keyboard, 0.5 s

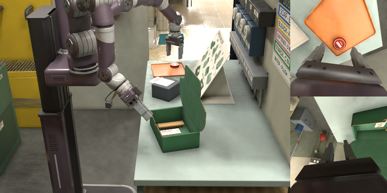R -11 716 1285, 66 70 -27, 6 31 95, 33. L 153 825 2223, -1 100 -1, -73 -1 68, 81. Base. Camera 909, -1 44 90, 100 3 0

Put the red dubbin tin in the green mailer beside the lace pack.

L> d4 f15 w8
